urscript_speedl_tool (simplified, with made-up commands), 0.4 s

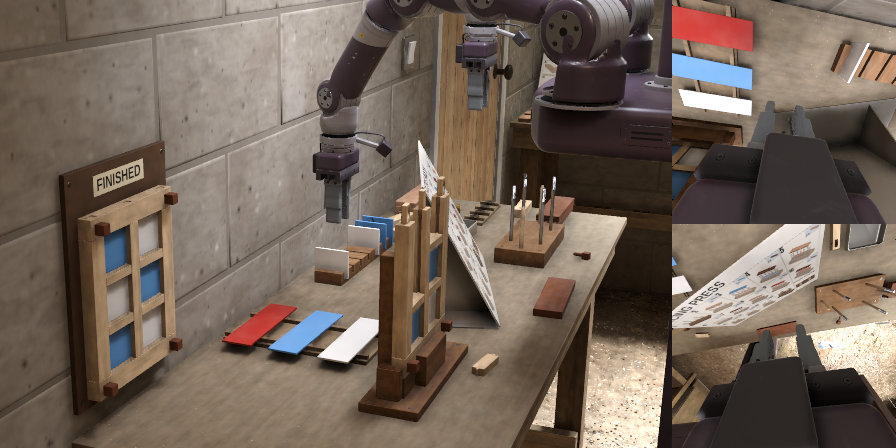R 288 339 2090, 0 100 0, 37 0 93, 34. L 9 525 1911, 0 100 -1, 39 1 92, 27. Base. Camera 710, 0 27 96, 100 -1 0

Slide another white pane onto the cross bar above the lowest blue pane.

right: speedl(in_tool([0.000, 0.004, 0.001, 0.00, 0.00, 0.00]), a=5)
right: rq_move(162)
left: speedl(in_tool([0.000, 0.004, 0.000, 0.00, 0.00, 0.00]), a=5)
left: rq_move(182)
set_base([0.099, -0.234, 0.000])
